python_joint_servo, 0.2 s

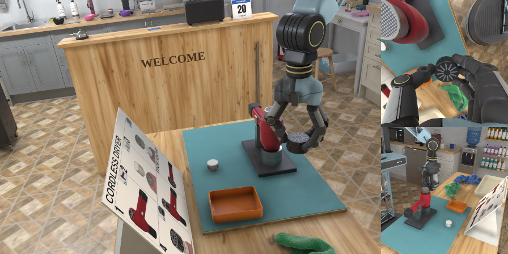R joints 39 40 54 113 -43 50 -120, 651 27 171, -1 -1 -100, -93 36 0, 51, tips 0 -33 175, 30 24 176, 0 41 179, -30 28 177. Torso joints 575. Camera 861 810 634, 8 -88 -46, -99 -3 -10
arm.servo_j([0.673, 0.696, 0.947, 1.975, -0.750, 0.879, -2.092])
arm.gripper.move(0.051)
arm.move_thumb(0.000, -0.033, 0.175)
arm.move_index(0.030, 0.024, 0.176)
arm.move_middle(0.000, 0.041, 0.179)
arm.move_ring(-0.030, 0.028, 0.177)
torso.move(0.575)

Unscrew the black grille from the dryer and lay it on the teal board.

arm.servo_j([0.576, 0.747, 0.829, 2.008, -0.810, 0.759, -1.886])
arm.gripper.move(0.036)
arm.move_thumb(0.000, -0.015, 0.170)
arm.move_index(0.030, 0.021, 0.175)
arm.move_middle(0.000, 0.021, 0.175)
arm.move_ring(-0.030, 0.021, 0.175)
